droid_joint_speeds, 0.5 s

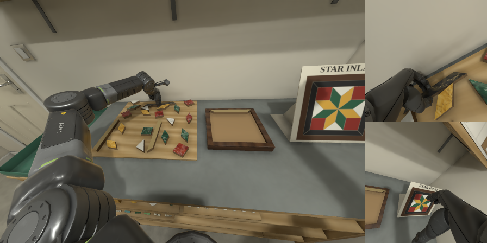R joints 133 18 -81 57 -96 95 -142, 600 -116 1228, 0 0 -100, 100 0 0, 96, tips 15 -12 123, 21 106 124, 4 106 125, -13 107 122, -28 104 102. L joints 112 71 -111 73 69 -57 50, 567 599 869, 0 0 -100, -77 -64 0, 17, tips 15 -31 124, 23 -62 126, 7 -63 125, -10 -40 65, -22 -39 58. Torso joints 199. Base. Head 36 35. Camera 136 54 1290, 58 48 -66, 58 -81 -8

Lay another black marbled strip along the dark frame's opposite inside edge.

[0.00, 0.00, 0.00, 0.00, 0.00, 0.00, 0.00, 0.00, 0.000, 0.000, 0.000, 0.000, 0.000, 0.000, 0.000, 0.000, 0.000, 0.000, 0.000, 0.000, 0.000, 0.000, 0.000, 0.10, 0.01, 0.01, 0.07, -0.01, -0.11, 0.01, 0.99, 0.001, -0.009, -0.002, 0.000, 0.005, -0.002, -0.001, 0.004, -0.002, 0.000, 0.000, -0.009, 0.001, -0.002, -0.006, -0.001, 0.000, 0.000, 0.000, 0.00, 0.00]
